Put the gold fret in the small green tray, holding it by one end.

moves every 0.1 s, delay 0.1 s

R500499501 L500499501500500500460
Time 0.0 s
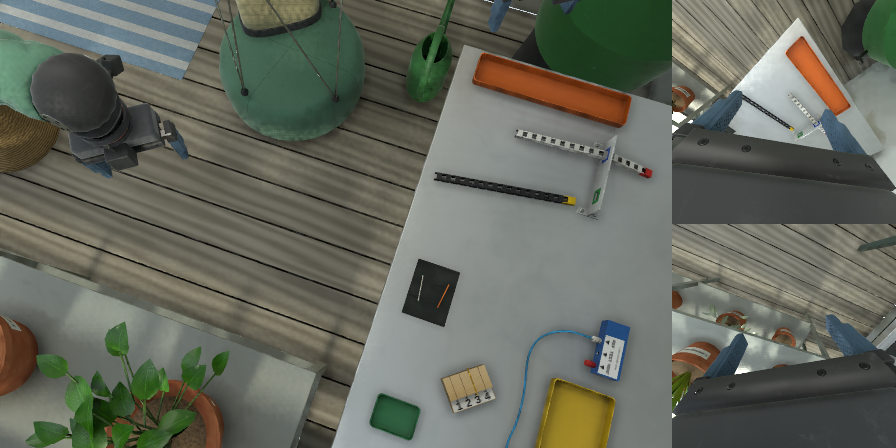C576 R422687321500600500597500525110e312652381 L573675375500600500597500525110e641639480

L499500496499500500460
L498503488499500500460
L496506477498500499460
R499499501 L495510467497500499460
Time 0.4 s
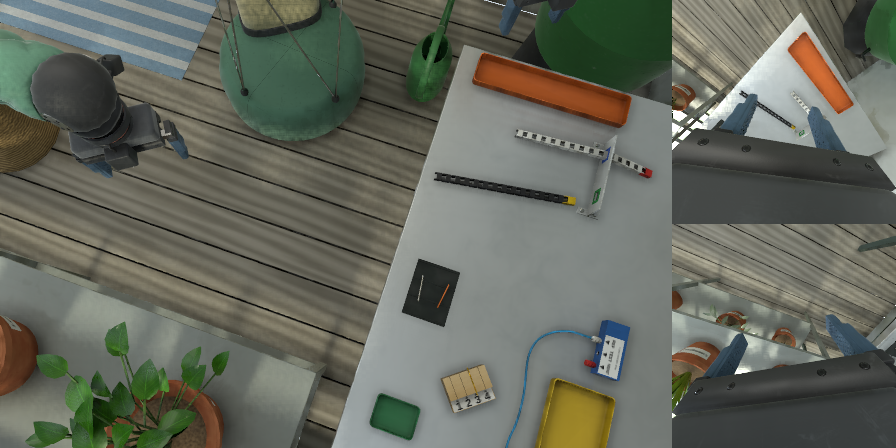C576 R422687321500600500597500525110e312652381 L573676371500600499597500525061e640639478

L494512458495499499460e488493467
L494515452494499498500e486493463
L493515448493500498500e484495460
L493516448492500498500e484499459
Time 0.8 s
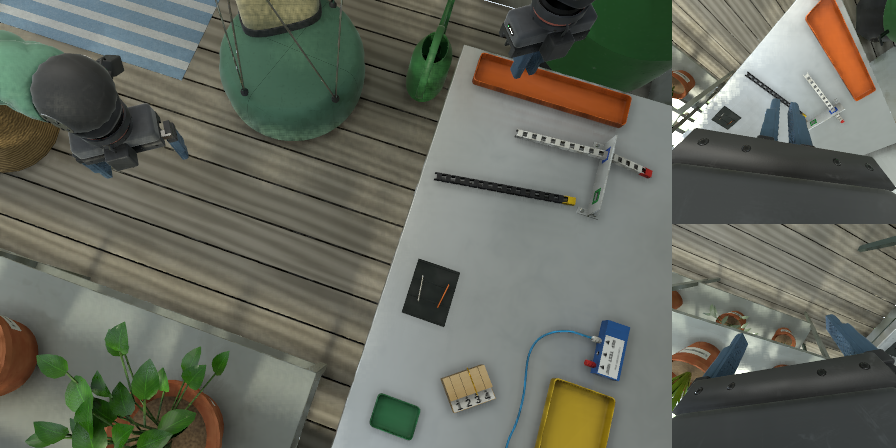C576 R422687321500600500597500525110e312652381 L570682352502600493597500526013e636636466

R500498501 L494516446491499498500e484501459
L494517446491499498500e483502459
L494517447490499497500e482504460
L493517446490499497500e481505460
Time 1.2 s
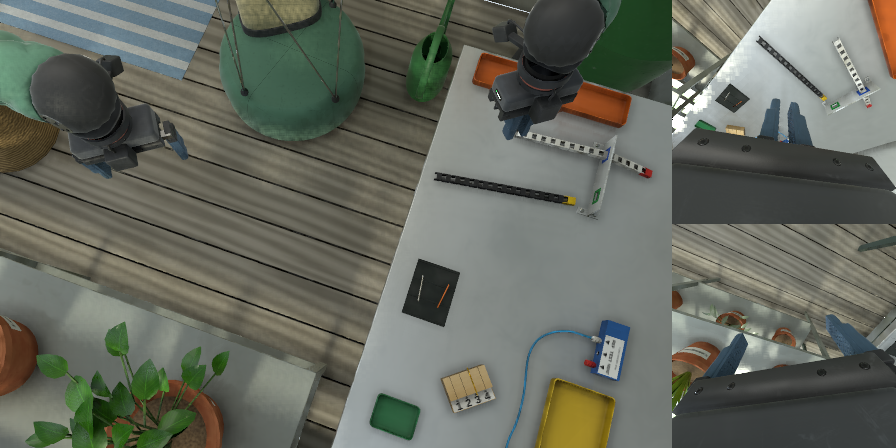C576 R422687321500600500597500525110e312652381 L567690329505598482596500527013e629635451

L493517447490499497500e481507460
L494518447490500497500e480508460
L494518446490500497500e478510460
L494518446489499497500e477512460
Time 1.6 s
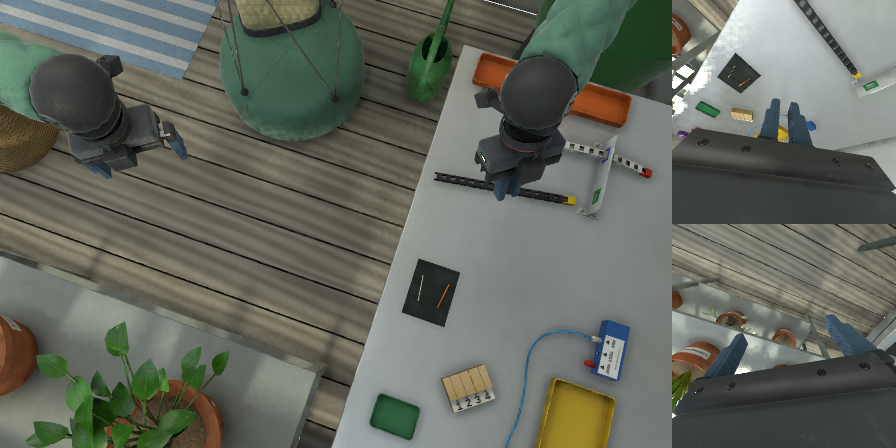C576 R422687321500600500597500525110e312652381 L564698306509595469596499527013e622637437

L494518448490499498500e477514461
L494518447490499498500e476515461
L494519447490499497500e474519459
L494520448490499497500e473521460
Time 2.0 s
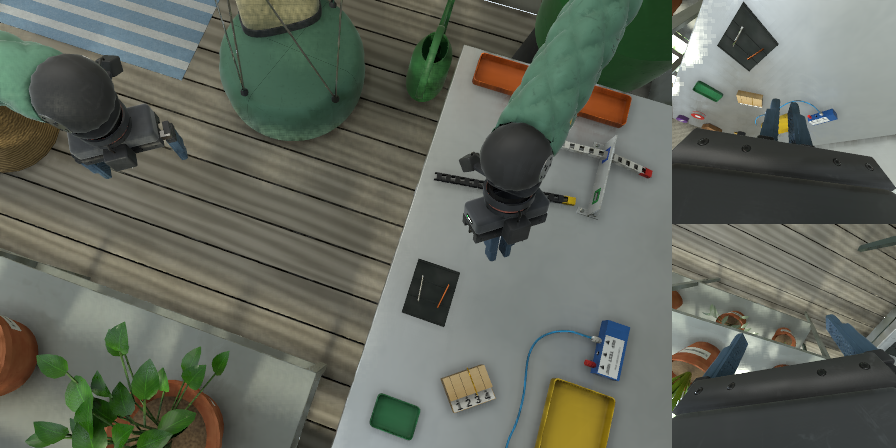C576 R422687321500600500597500525110e312652381 L561706283513589457596500529013e612641422

L495520449491500497500e471521461
L495520449491500497500e469523461
L494521449491499498500e467527460
L495522451492499498500e465530460
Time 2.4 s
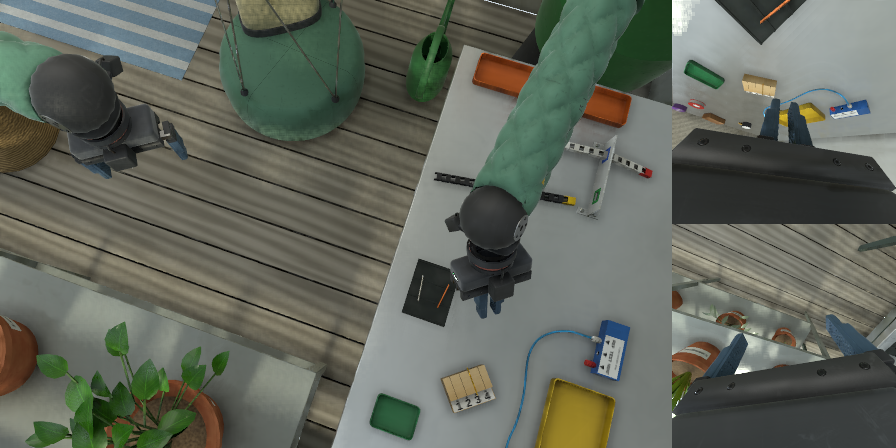C576 R422687321500600500597500525110e312652381 L558716261517583447596499529013e601647408

L495521455493499498500e466530465
L496519463494500498500e469529469
L497514472496500499500e473526474
L499509481497500499500
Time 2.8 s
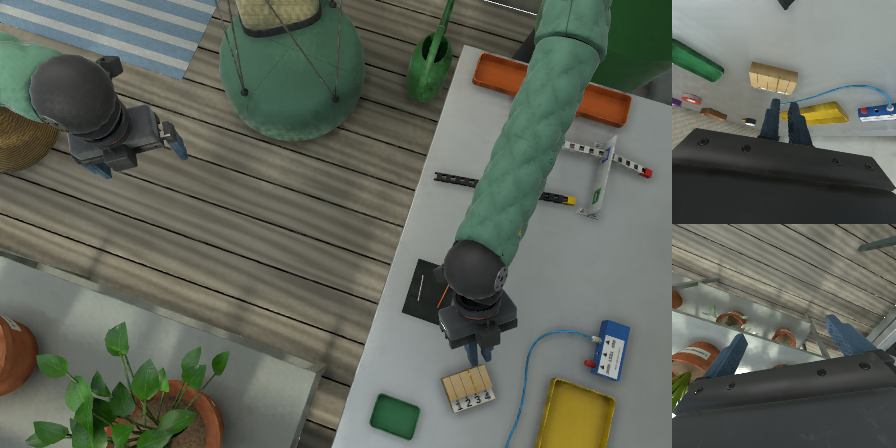C576 R422687321500600500597500525110e312652381 L556725243519578441595500530013e589657395

L500505489
L500503494498500500500
L500501497
hold
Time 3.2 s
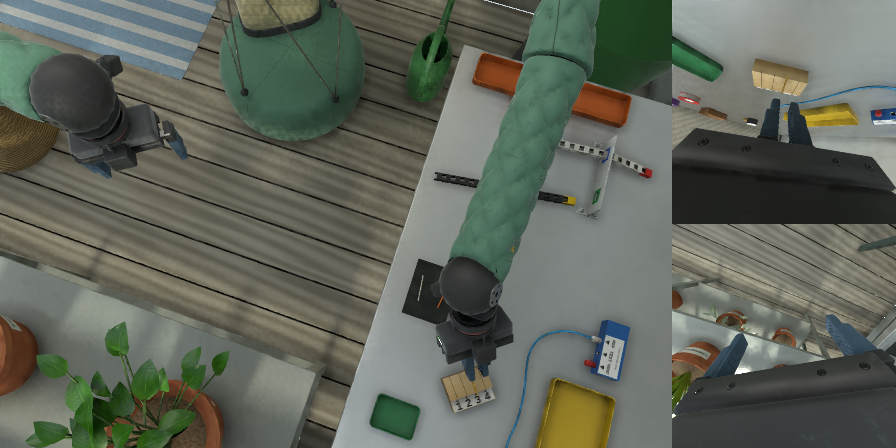C576 R422687321500600500597500525110e312652381 L556728238519577439595500530013e585661391

hold
hold
L501498501
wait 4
L501498502
L501497503
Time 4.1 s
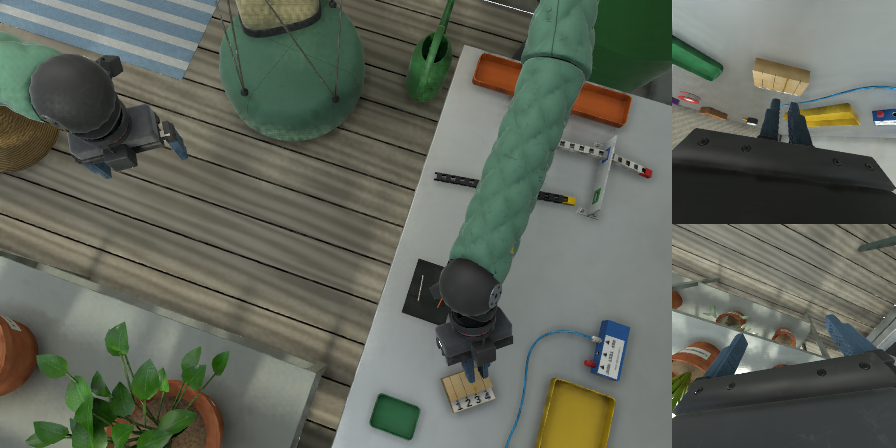C576 R422687321500600500597500525110e312652381 L555728238519577439595500530013e585661391

L501496503
hold
L501498502
hold
L501499501
L501501497
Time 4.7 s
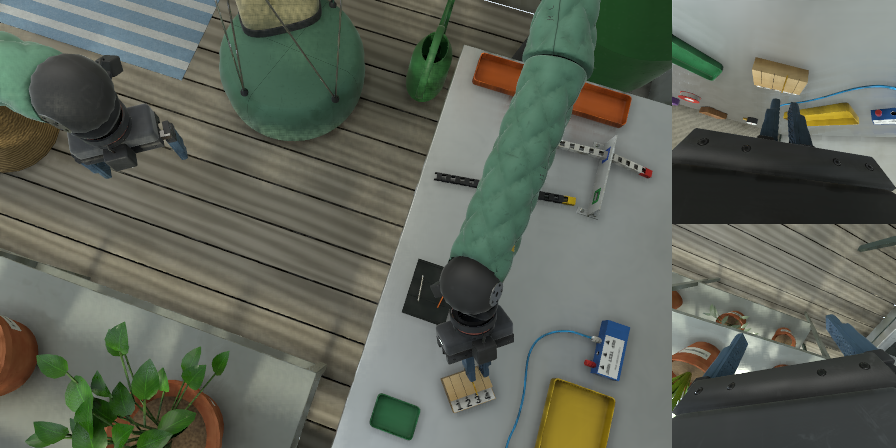C576 R422687321500600500597500525110e312652381 L556728238519577439595500530013e585661391

L502503492
L504508486
L505512483
L504514484
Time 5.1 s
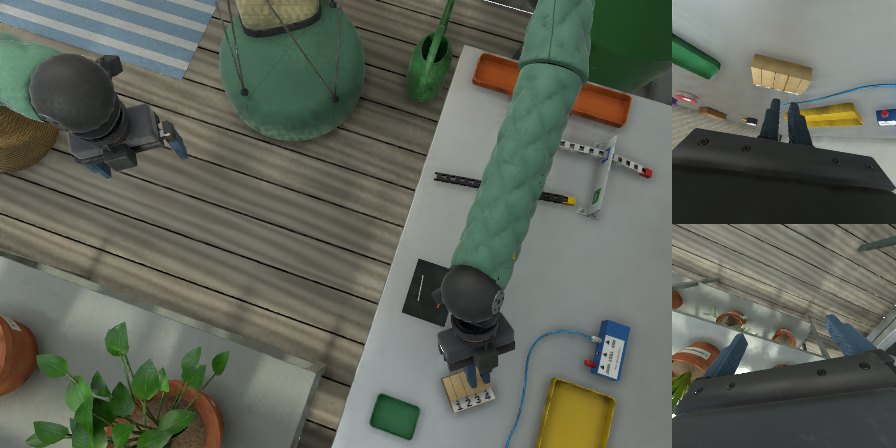C576 R422687321500600500597500525110e312652381 L557729234519577439595500530013e582664389

L504511488e478522485
L503508493
L503504497
L502503499
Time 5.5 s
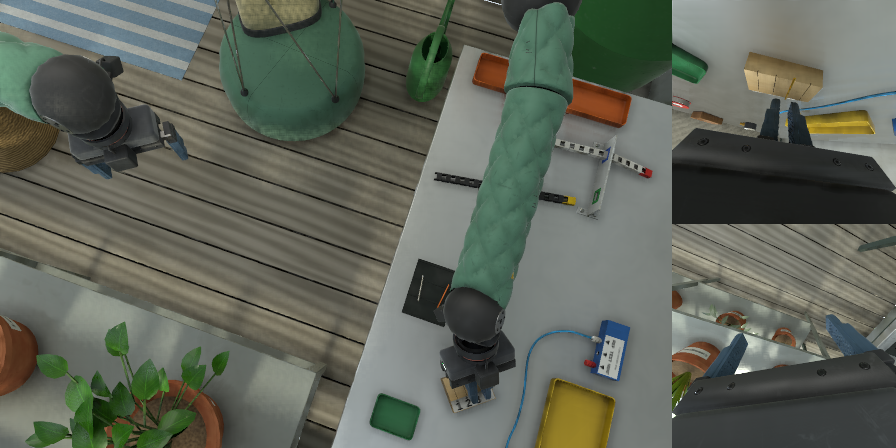C576 R422687321500600500597500525110e312652381 L558735228519577439595500530013e577670385

L501502499
L500501500
hold
hold
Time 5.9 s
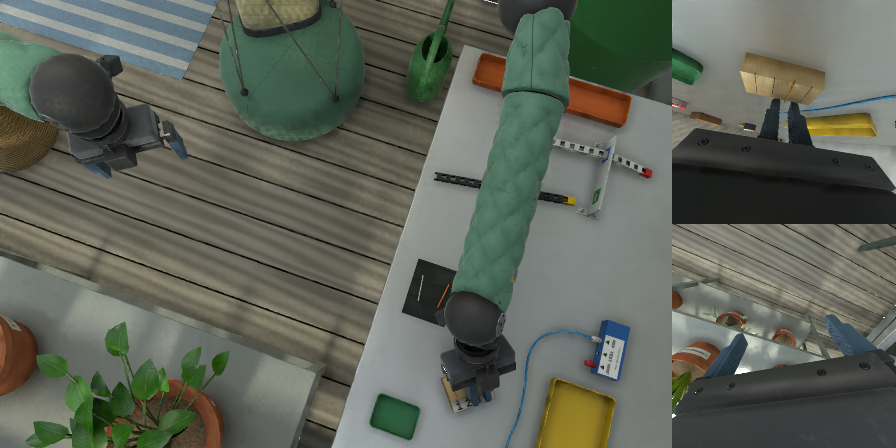C576 R422687321500600500597500525110e312652381 L558737227519577439595500530013e576672384

hold
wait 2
L501499502500500500487
hold
hold
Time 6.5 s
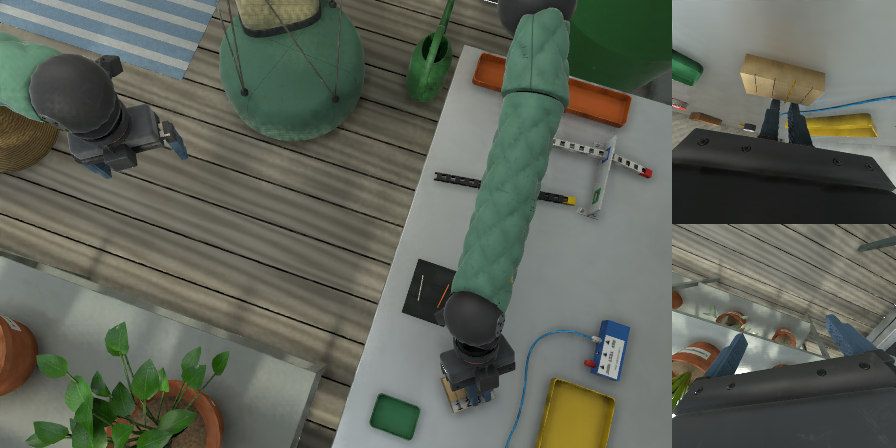C576 R422687321500600500597500525110e312652381 L558737227519577439595500530013e576672384

hold
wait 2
L500497501
L500494501
L499490502
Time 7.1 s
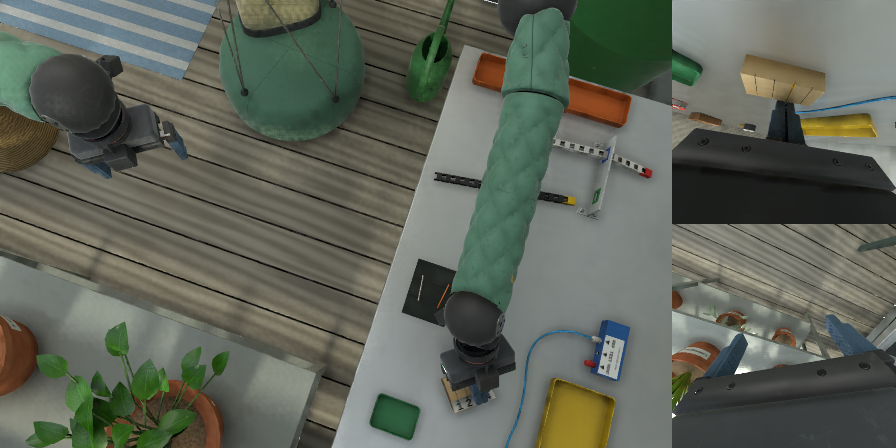C576 R422687321500600500597500525110e312652381 L558737227519577439595500530001e576672384

L497485502499499500500
L490482502499497501500
L479480501498493503500
L468481500497490504500e470497487
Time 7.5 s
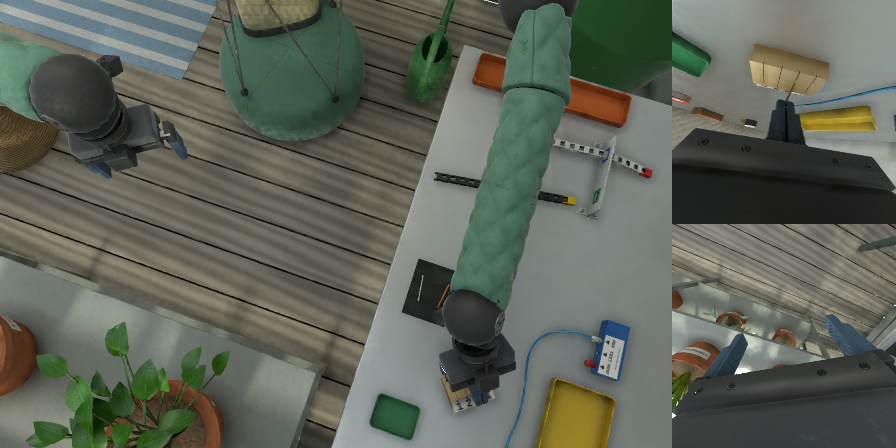C576 R422687321500600500597500525110e312652381 L556732227520576439595501532001e575669384

L459486500496487505500e464497486
L454491501495485506500e461501484
L453497501495483506500e457506484
L456500501495484506500e457510483
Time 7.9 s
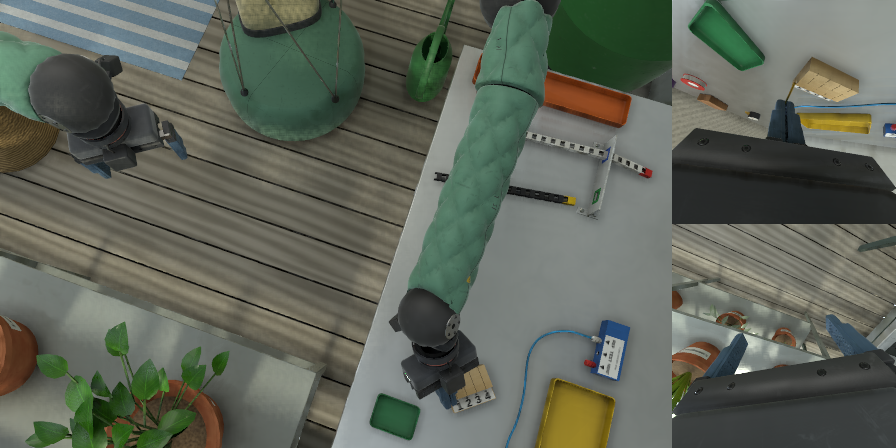C576 R422687321500600500597500525110e312652381 L540727227526575439587510548001e565664381

L461504501496487504500e460514486
L470505501496490503500e466515488
L478506501497494502500
L486504502498496501500
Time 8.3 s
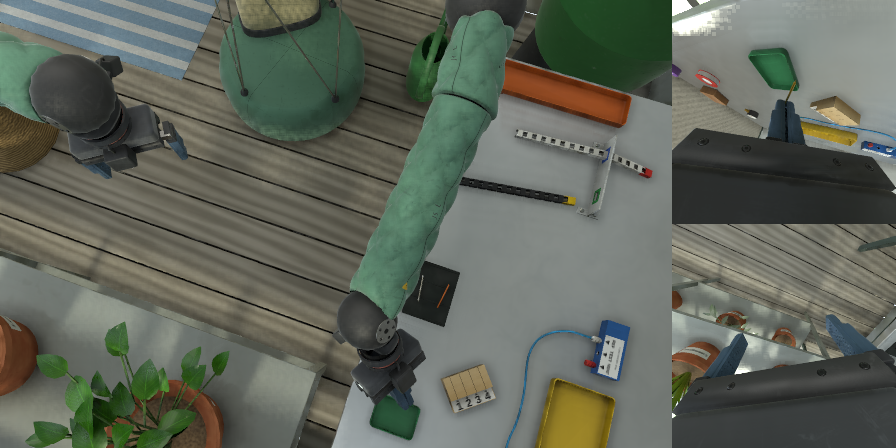C576 R422687321500600500597500525110e313652381 L523729227533573440575519563001e552664377

L492503502
L496500502
hold
L499499501
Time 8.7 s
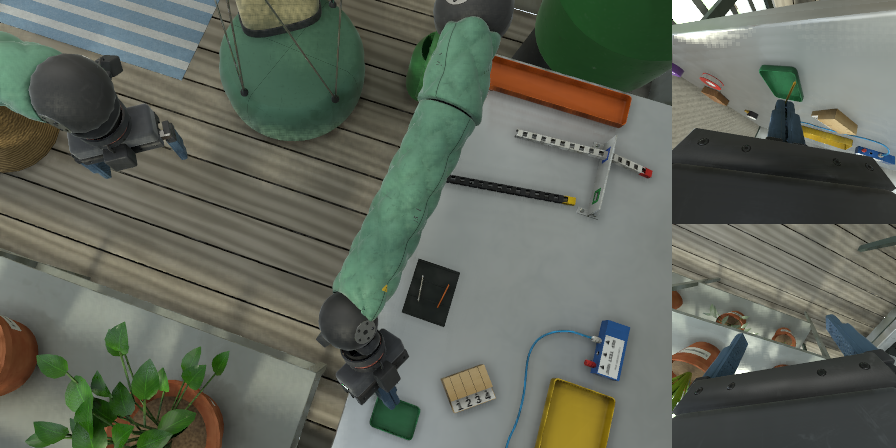C576 R422687321500600500597500525110e312652381 L519731227534572440573520566001e549665376

L500499501
hold
hold
hold
L505499496
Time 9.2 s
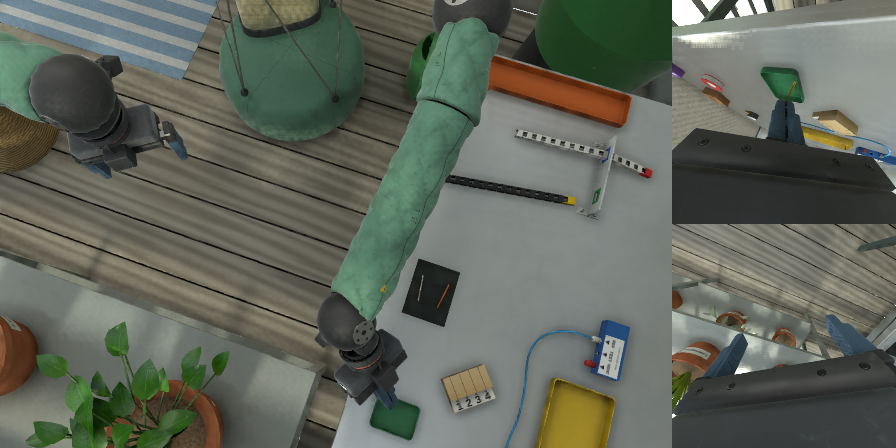C576 R422687321500600500597500525110e312652381 L519731227534572440573520566001e549665376

L509501489
L513506483
L514509481
L513512485
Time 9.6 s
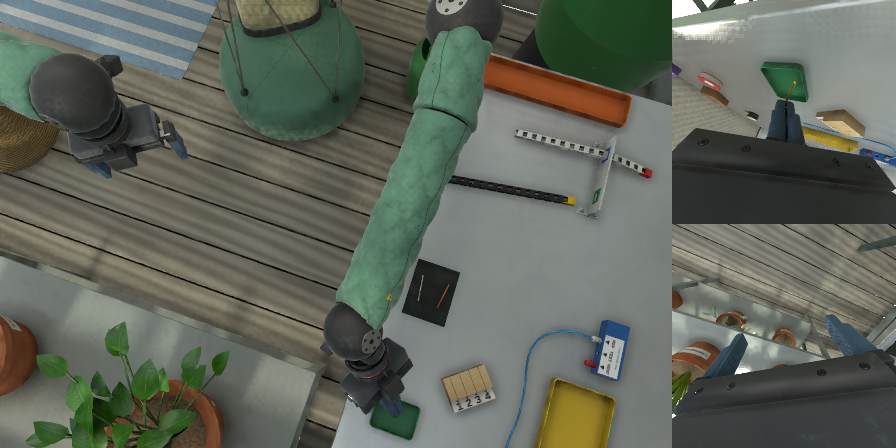C576 R422687321500600500597500525110e313652381 L521732222534572440573520566001e545670374

L506512493
L504509499
L502505502
L501503503
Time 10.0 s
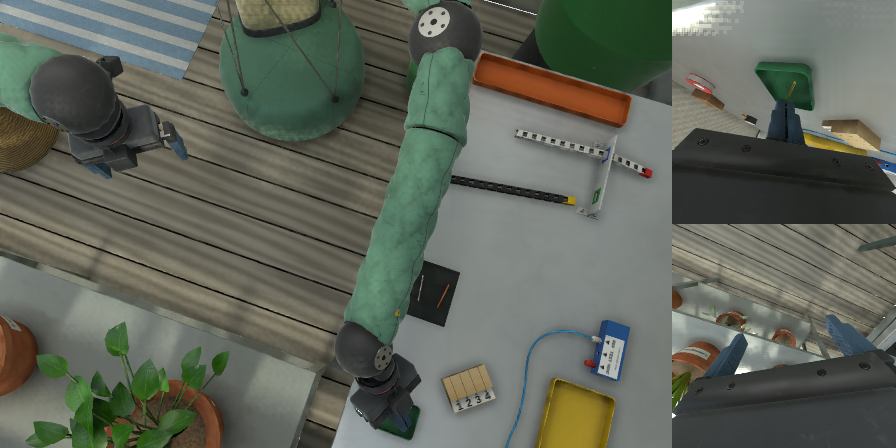C576 R422687321500600500597500525110e313652381 L525738217534572440573520566001e541678372

hold
hold
hold
hold
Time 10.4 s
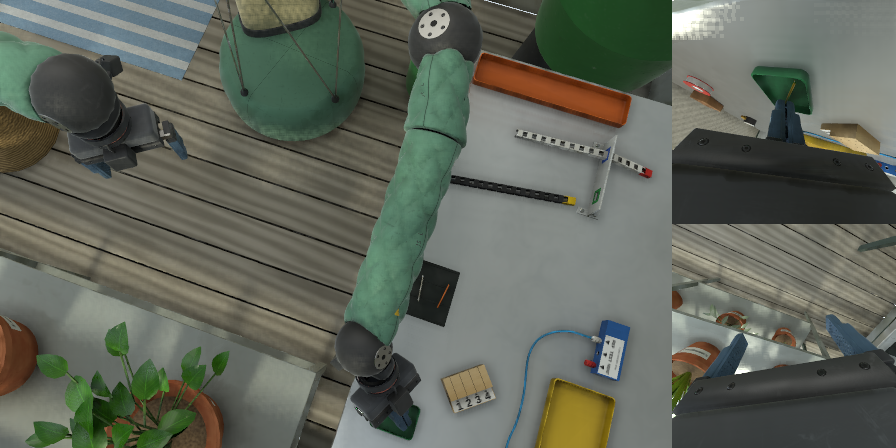C576 R422687321500600500597500525110e312652381 L525739217534572440573520566001e541679372

L501498503500499500510
L501498502500499500508
L500498502
Le485511497
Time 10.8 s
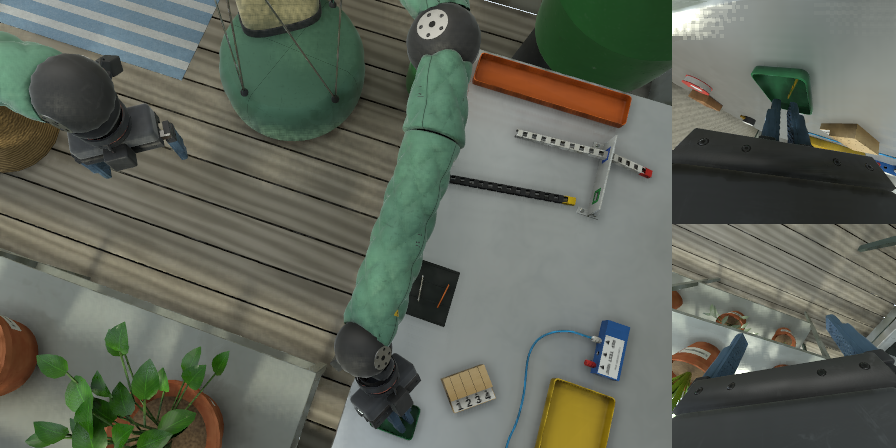C576 R422687321500600500597500525110e312652381 L525739217535572440572520566008e540679372

L500495503
L500490503
L499481505e488501499
L497471508e492493500
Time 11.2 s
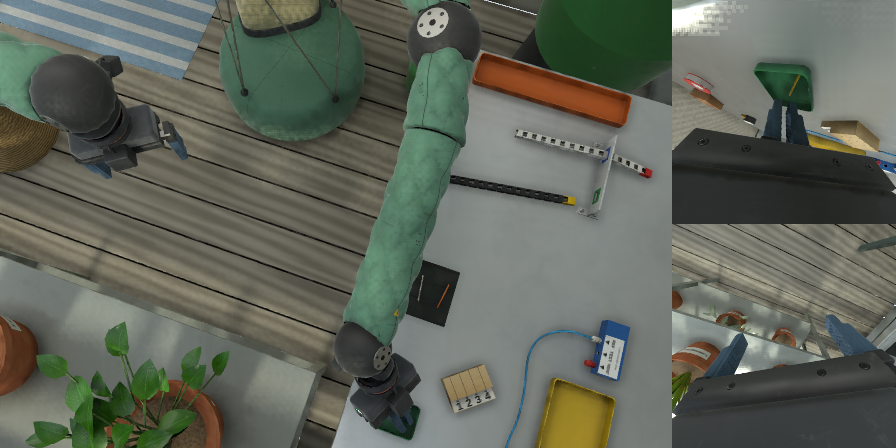C576 R422687321500600500597500525110e313652381 L525737217535572440572520566008e540678372

L491465515e501483504
L485468527e510477506
L480472535e513473509
L478480537500500501500e512478508
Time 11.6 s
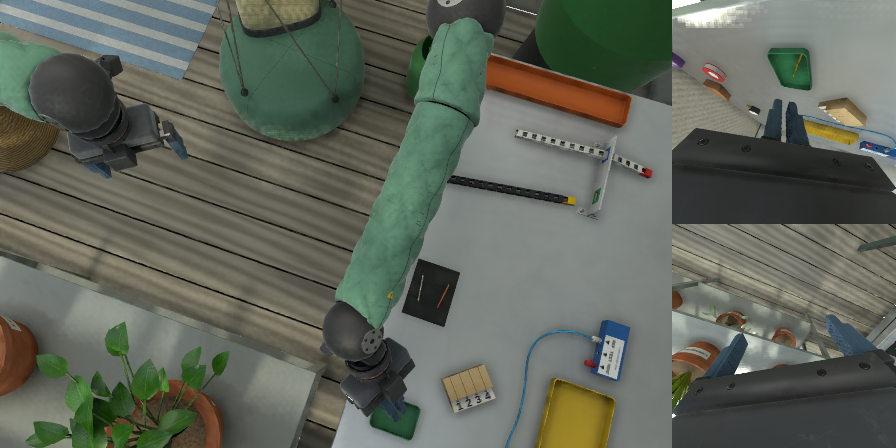C576 R422687321500600500597500525110e312652381 L520725225535572440572520566008e546665375

L480486532e507484506
L485492525
L491496515
L497498508
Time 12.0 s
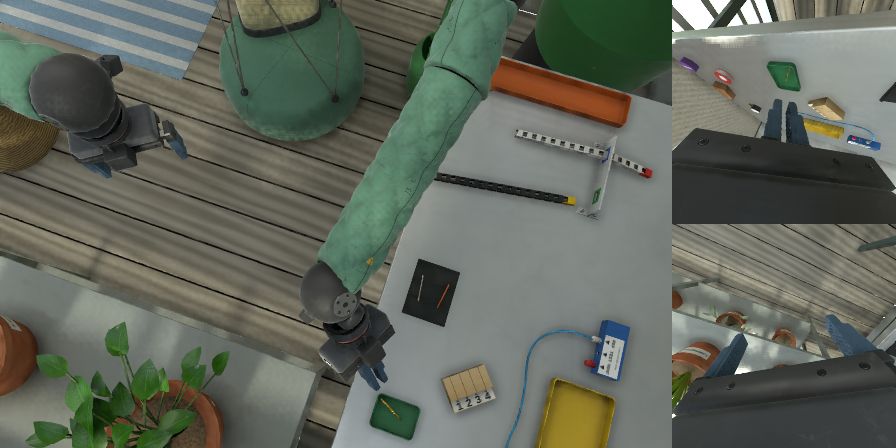C576 R422687321500600500597500525110e312652381 L512720237534572440572521566008e553654380

L500498503
hold
hold
hold
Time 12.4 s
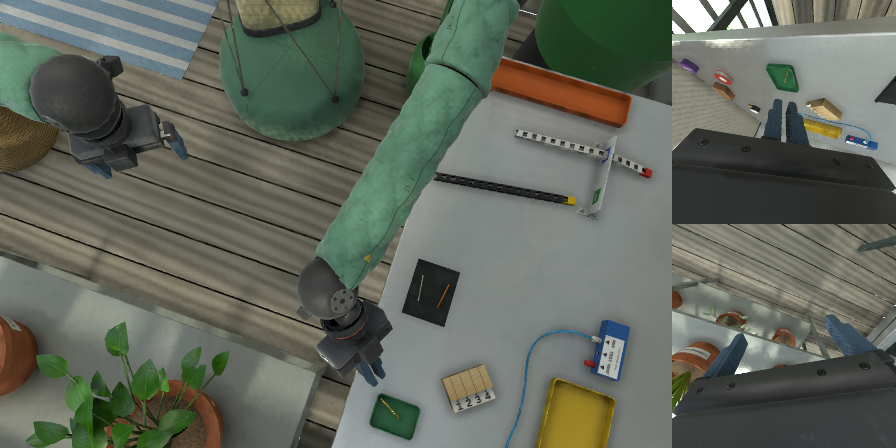C576 R422687321500600500597500525110e313652381 L512720237534572440572521566008e554653380

hold
hold
hold
hold
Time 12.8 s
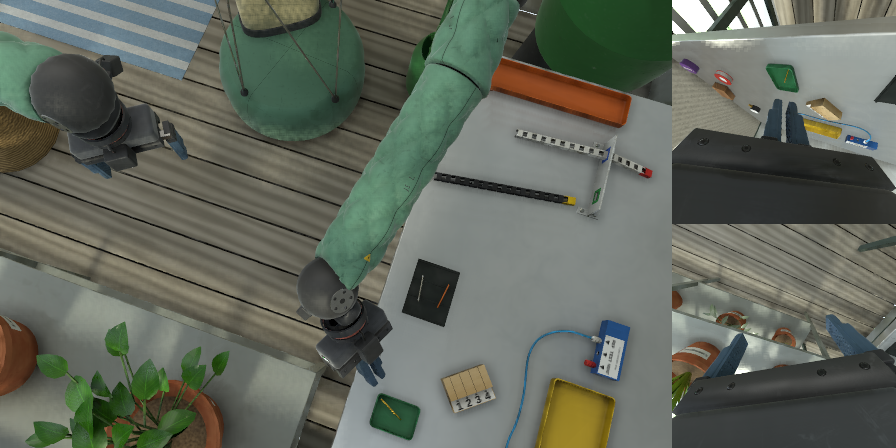C576 R422687321500600500597500525110e313652381 L512720238534572440572521566008e554653380

hold
hold
hold
hold
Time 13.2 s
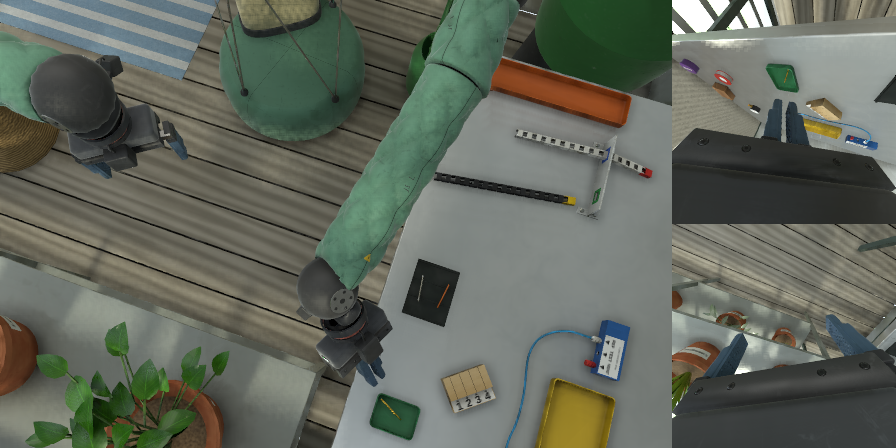C576 R422687321500600500597500525110e313652381 L512720238534572440572521566008e554653380

done
